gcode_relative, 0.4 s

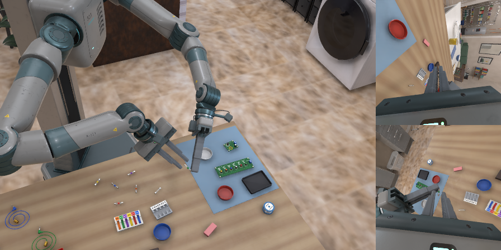R 548 -452 203, 59 11 -80, -55 -67 -50, 20. L 594 -442 163, -1 -87 -49, 19 -48 85, 5. Camera 632 -1165 1192, -7 66 -75, 98 17 6

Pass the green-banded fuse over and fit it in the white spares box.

T1 G91 G1 X0.9 Y0.6 Z-1.4
T2 G91 G1 X0.4 Y-0.1 Z0.3 A-0.1 B0.1 C0.4 S6.6
